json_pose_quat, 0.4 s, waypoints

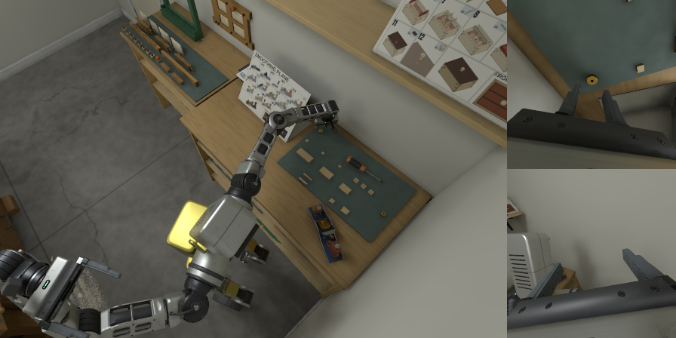R -39 -273 683, 97 6 -24, 8 -99 7, 110. L 227 771 65, -12 21 -97, -88 -47 1, 41. Base. Camera 314 -164 1321, -23 41 -88, 93 37 -7
{"right": {"position": [-0.039, -0.273, 0.683], "rotation": [0.004, 0.787, 0.052, 0.615], "gripper": 0.110}, "left": {"position": [0.227, 0.771, 0.065], "rotation": [0.059, -0.851, 0.511, 0.105], "gripper": 0.041}, "base": [0.000, 0.000, 0.000]}

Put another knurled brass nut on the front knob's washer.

{"left": {"position": [0.227, 0.772, 0.025], "rotation": [0.061, -0.851, 0.511, 0.105]}, "base": [0.000, 0.000, -0.001]}
